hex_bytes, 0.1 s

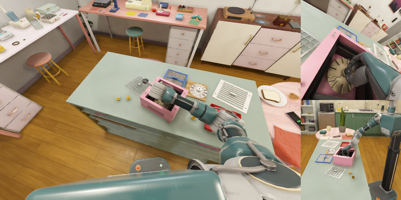R 92 601 390, -1 100 0, 68 1 73, 21, tips 14 29 124, 24 65 125, 6 63 125, -10 40 61, -21 40 55. Base. Head -5 58. Camera 666, 0 85 53, 100 0 0

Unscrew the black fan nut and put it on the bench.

8068037FF80480356EF0C8008008008008008008008008008017FF7E88008008008017FF7FD800800
